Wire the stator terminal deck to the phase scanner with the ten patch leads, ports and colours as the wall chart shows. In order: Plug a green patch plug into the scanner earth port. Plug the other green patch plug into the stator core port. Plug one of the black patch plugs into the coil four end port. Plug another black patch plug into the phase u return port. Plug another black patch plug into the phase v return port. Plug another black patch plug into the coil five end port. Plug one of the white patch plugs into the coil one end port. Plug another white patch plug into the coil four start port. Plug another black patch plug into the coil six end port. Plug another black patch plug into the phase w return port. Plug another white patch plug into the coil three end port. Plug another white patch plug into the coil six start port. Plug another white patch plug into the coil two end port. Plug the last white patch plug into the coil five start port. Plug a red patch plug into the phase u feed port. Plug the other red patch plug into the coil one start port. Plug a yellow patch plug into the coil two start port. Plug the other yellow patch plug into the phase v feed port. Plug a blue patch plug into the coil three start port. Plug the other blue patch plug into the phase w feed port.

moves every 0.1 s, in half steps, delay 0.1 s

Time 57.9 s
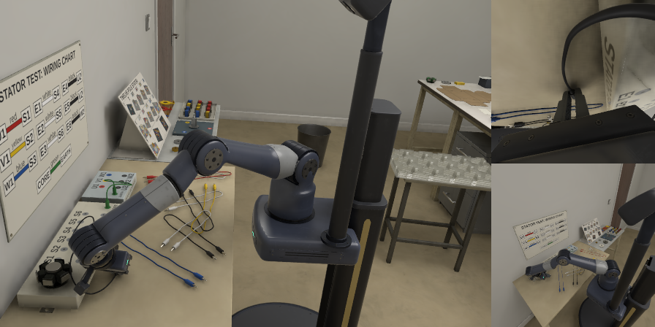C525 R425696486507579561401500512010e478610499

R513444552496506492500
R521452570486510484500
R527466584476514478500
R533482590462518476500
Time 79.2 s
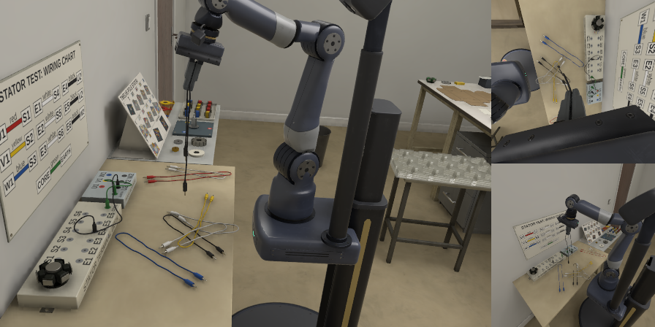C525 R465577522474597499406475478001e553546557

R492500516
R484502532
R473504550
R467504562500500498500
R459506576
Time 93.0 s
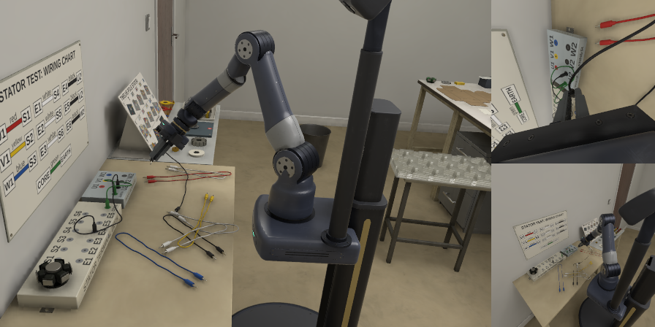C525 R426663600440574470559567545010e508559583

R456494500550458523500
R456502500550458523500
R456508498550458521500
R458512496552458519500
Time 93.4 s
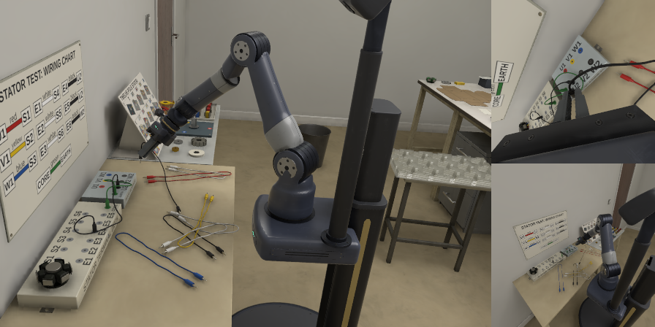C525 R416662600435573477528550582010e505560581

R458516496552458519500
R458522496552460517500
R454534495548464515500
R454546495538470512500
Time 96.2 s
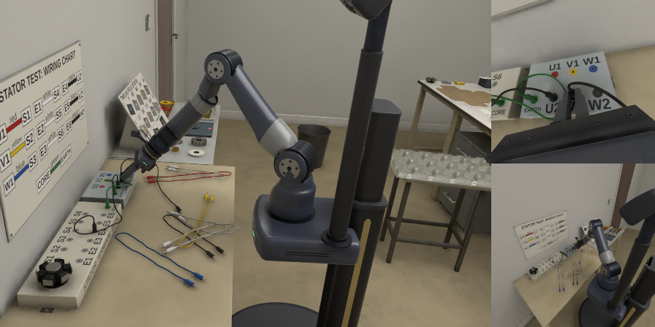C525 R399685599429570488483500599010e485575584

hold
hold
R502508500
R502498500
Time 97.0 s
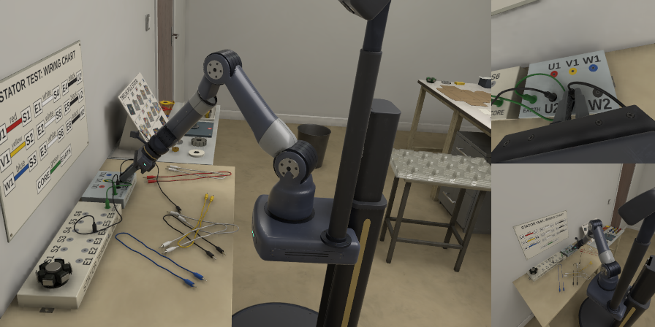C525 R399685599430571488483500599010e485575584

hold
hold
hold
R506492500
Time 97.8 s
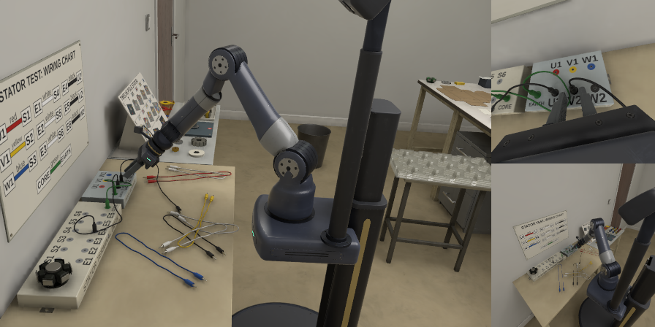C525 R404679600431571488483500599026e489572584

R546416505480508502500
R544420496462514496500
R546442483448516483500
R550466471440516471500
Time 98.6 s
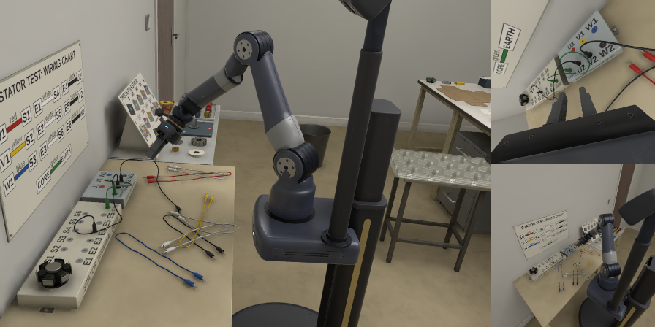C525 R426660592448574457515558580026e507559582

R552524471463514438500
R544532476471512436500
R538538480479512434500
R534542484485512430500
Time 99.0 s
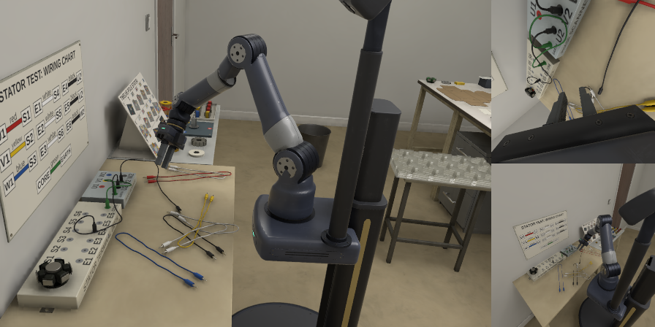C525 R437666586479578441551560561026e503562585

R530542488491510430500
R528542492497510432500
R526542494503510434500
R524544494507506442500
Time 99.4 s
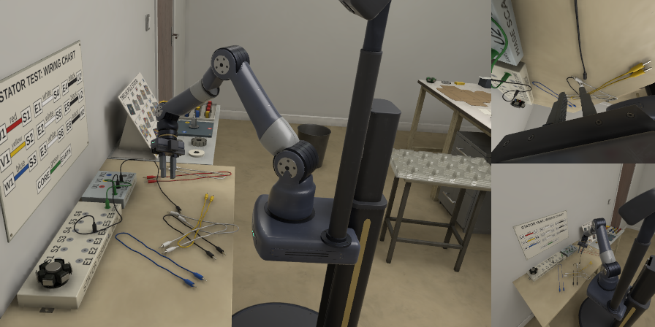C525 R444675584515577437580528553026e491572588

R520542494506504456500
R514536494502502472500
R510526496500502486500
R506516498
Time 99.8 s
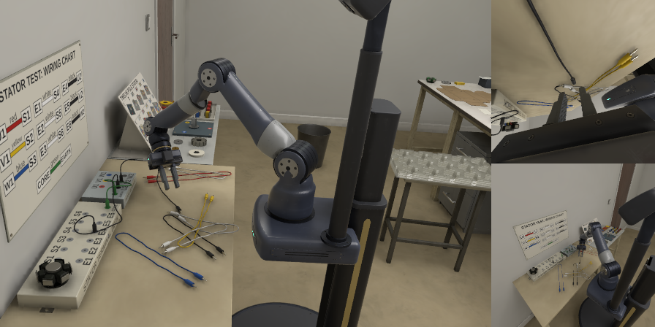C525 R447684583536571439586501551026e481583590

R504508500500500500500
hold
hold
hold
R506504490
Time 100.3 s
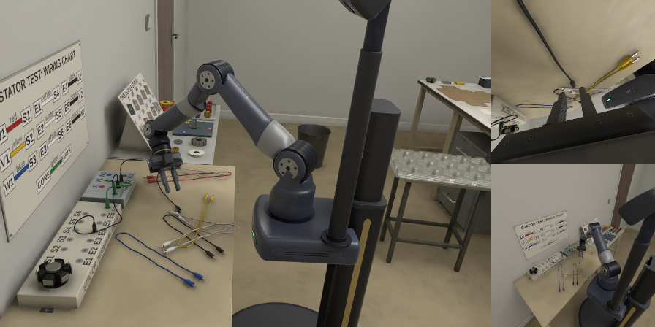C525 R448686583536571439586500551026e480585590

R512510480
R518518470500502500500
R522524462500504500500
R522530462500504500500
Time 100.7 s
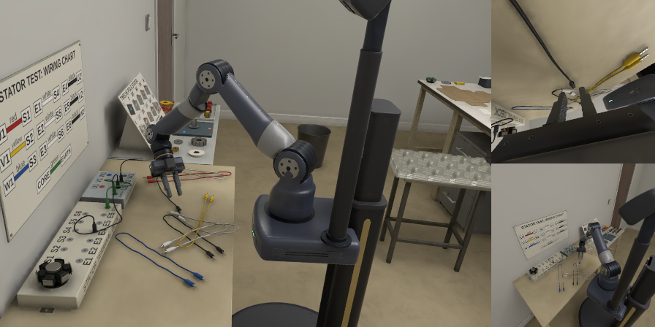C525 R450689578535570439587500550026e480584589

R518532468
R512528480
R506522490
R502512498
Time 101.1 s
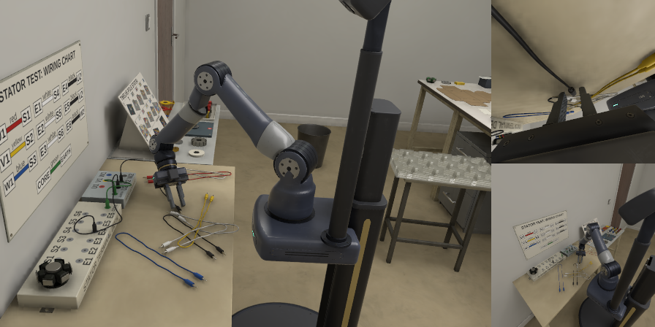C525 R454696572535570438587500549026e478585587

R502504500
R502504500502502500474
hold
hold
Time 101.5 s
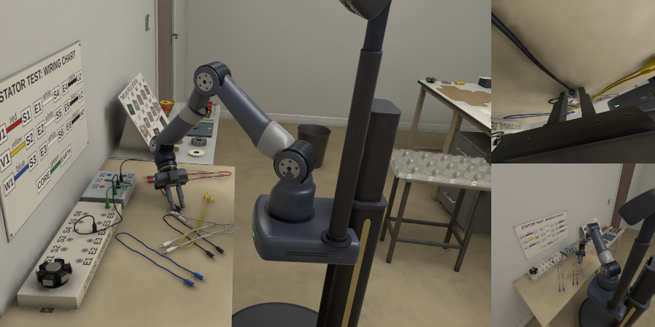C525 R453696572534570438588500548024e478586587

R506504500500498500500
hold
hold
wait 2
R502488496
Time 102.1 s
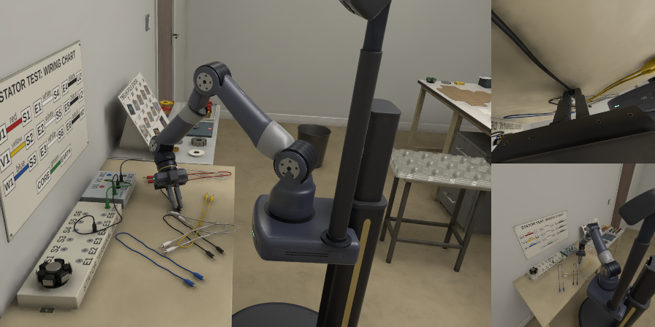C525 R453696572534570438588500548010e478586587

R496472490502498500500
R486452478510492504500
R478444468520484510500
R471456454536472512500
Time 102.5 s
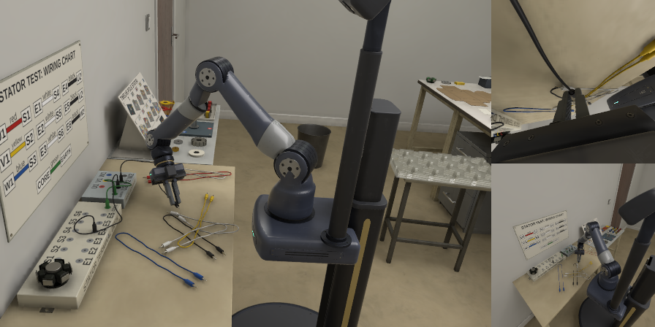C525 R451689569535575444585499552010e479581583

R467474444550466511500
R463488442558464515500
R463496446558466521500
R463492446556468527500
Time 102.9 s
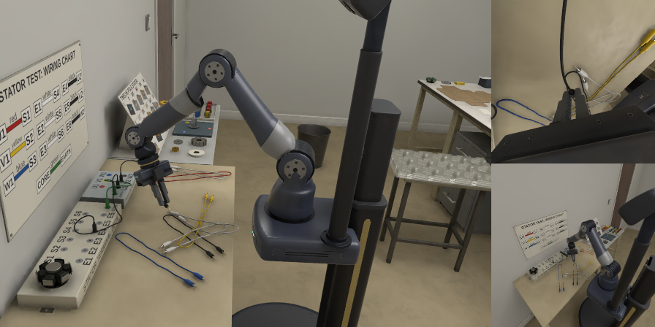C525 R443684556536592485570484569010e482571563

R461482442554468535500
R461468440546468543500
R461456436539466548500
R461442436531468554500
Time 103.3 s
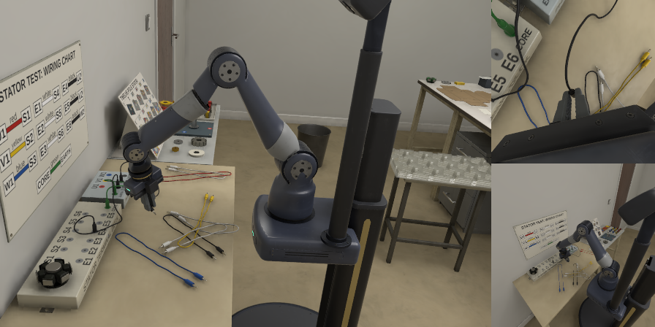C525 R435680545512596524560474576010e489566543

R459432434521468560500
R449428435511468562500
R435438443503472558500
R416470471497482550500
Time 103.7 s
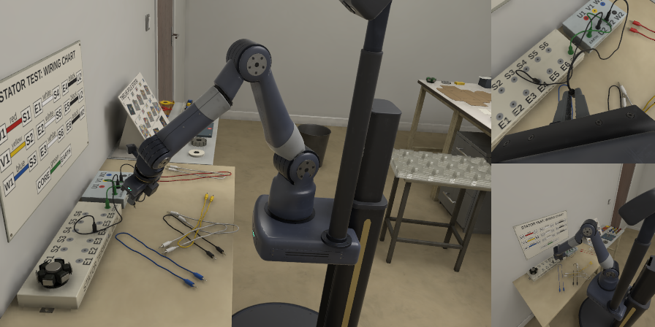C525 R424665528458583536548487587010e503559534

R404506501496490538500
R412538521498496522500
R432554527498500512500
R456556522
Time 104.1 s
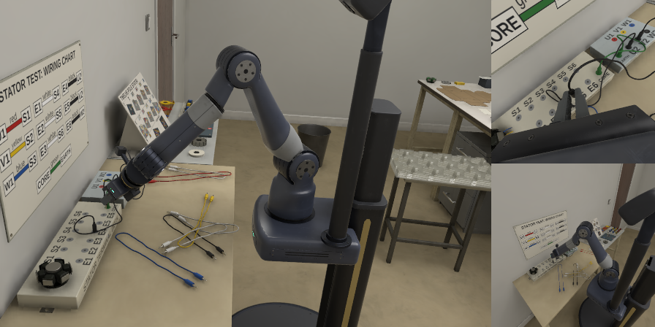C525 R407666527438572531544499590010e497563533

R480550516500502500500
R494538512
R498524508
R500510504
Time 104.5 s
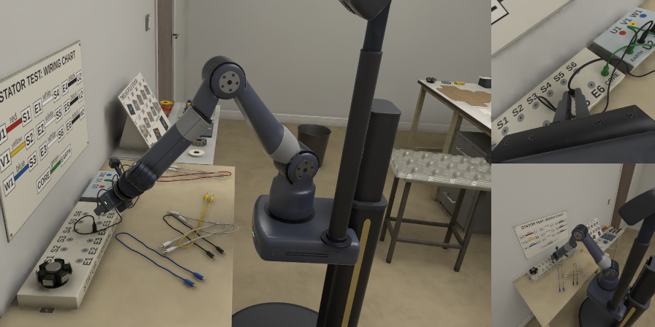C525 R400677530437571531545500590010e488570531

R500504504
hold
R502500502
hold
hold
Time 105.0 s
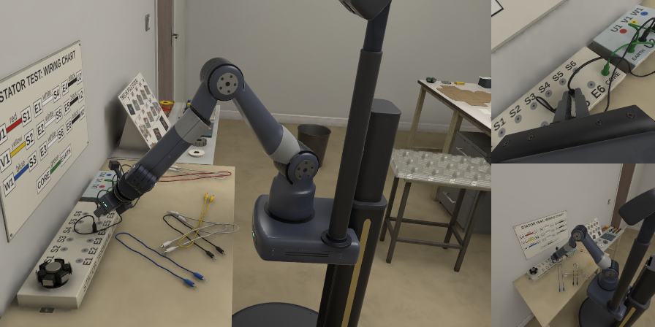C525 R400679530437571531545500589010e486571531

hold
hold
R502498504
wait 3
R502502502
R502506504
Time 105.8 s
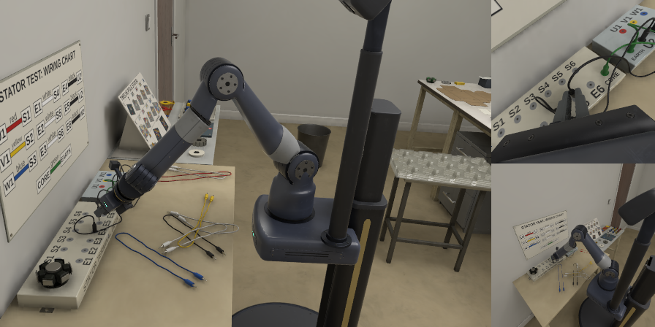C525 R400679530437571531545500589010e486571531

R502510504
R502510502
R502510500
R502512500
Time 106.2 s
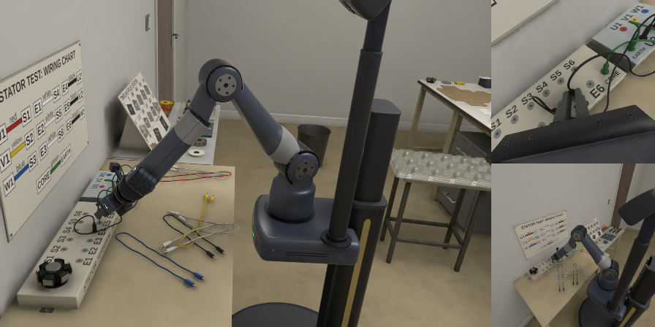C525 R400681531437571531545500589010e485572531

hold
hold
hold
R502512504
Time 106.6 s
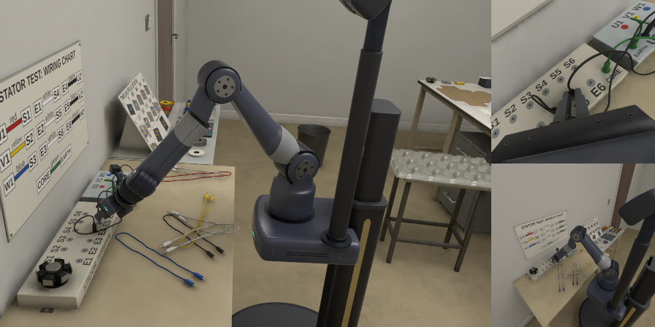C525 R400682530437571531545500590010e485573531

R502520504
R502522504
R502524504
R502524504
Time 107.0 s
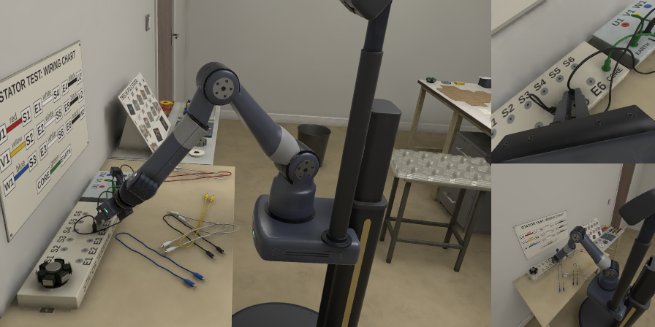C525 R400684530436570531545501589010e484574530

hold
R502516504500500496500
hold
R502514504
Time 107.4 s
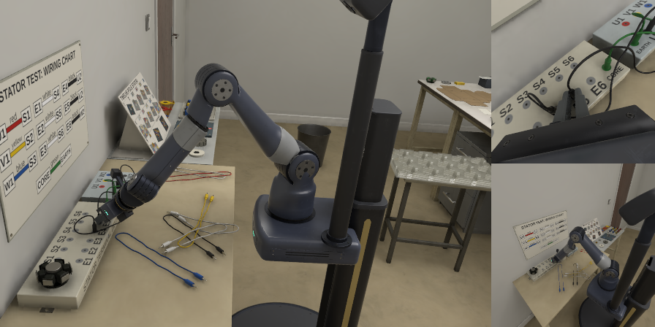C525 R400685530436569532545500589010e483575530

R502504504
R502496504
R502494504
hold
hold
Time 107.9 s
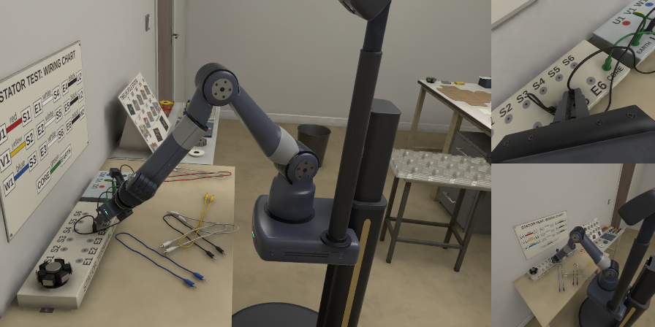C525 R400685530437571531544500590010e483574530

R502494504500500500515
hold
hold
hold
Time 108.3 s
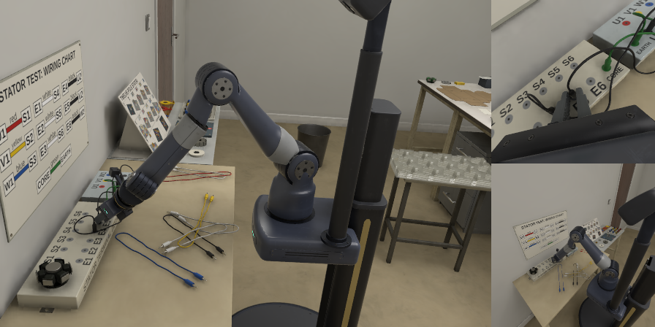C525 R400684530437571531544500590015e484574531

hold
hold
R508492498
R516482494
R528466488
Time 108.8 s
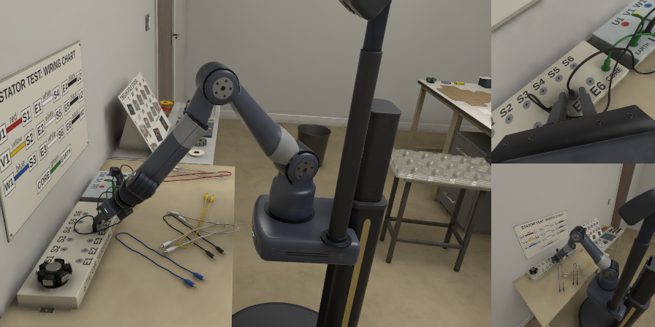C525 R401684530437571531544500590025e484574530

R542448482
R548428479496502502500
R544414480488506502500
R546412489474514498500
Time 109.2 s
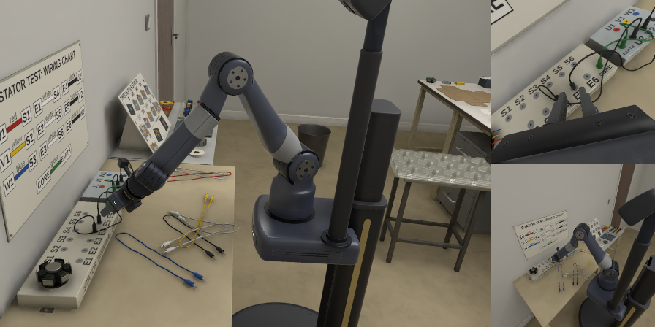C525 R408673526437571531545501589025e494565531

R554422501458526488500
R562436507446534481500
R568450507440534477500
R572464509438530477500
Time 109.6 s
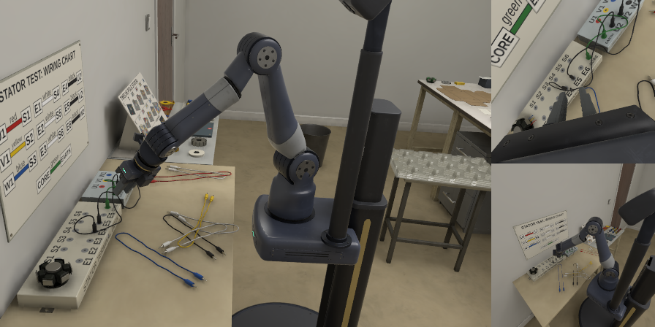C525 R420655525447582519561522577025e512553540

R574474509436528479500
R574484509436530479500
R574492507436532481500
R570508507436534483500
